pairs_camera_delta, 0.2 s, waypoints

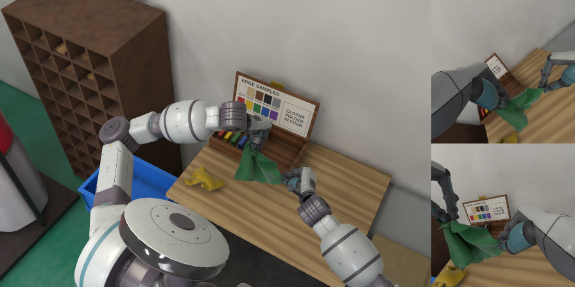R 258 128 1555, -51 4 86, 63 -66 40, 0, tips 20 48 154, 31 61 154, 5 60 154. L 152 5 1526, 0 64 77, -69 56 -47, 0, tips 18 -48 154, 31 -61 154, 6 -64 154. Base. Camera 1524, -1 -64 -77

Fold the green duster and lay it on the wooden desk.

R: position x=+3 y=-10 z=-13 rotation rx=-4.1 ry=+2.5 rz=-5.9 thumb thumb_x=+6 thumb_y=+35 thumb_z=-15 index index_x=-3 index_y=-22 index_z=-10 middle middle_x=+2 middle_y=-10 middle_z=-6 | L: position x=-6 y=+0 z=+6 rotation rx=+0.0 ry=+1.3 rz=+1.5 thumb thumb_x=+7 thumb_y=-36 thumb_z=-16 index index_x=-3 index_y=+22 index_z=-10 middle middle_x=+1 middle_y=+9 middle_z=-5 | base forward=+0 left=+0 turn_left=+0.0
